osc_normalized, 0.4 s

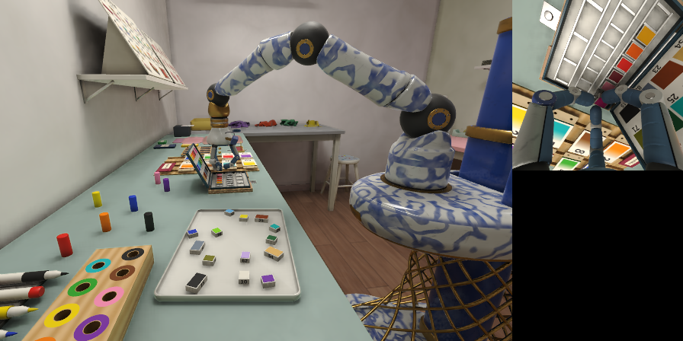R 590 -242 34, 0 0 -100, 99 10 0, 15, tips 0 -14 130, 15 7 133, -14 5 132. Base. Camera 503 592 277, -4 -96 -29, -100 4 0

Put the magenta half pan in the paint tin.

[-0.001, -0.009, -0.018, 0.000, 0.000, 0.000, 1.00, 0.000, 0.000, 0.000, 0.000, 0.000, 0.000, 0.000, 0.000, 0.000, 0.000, 0.000, 0.000]
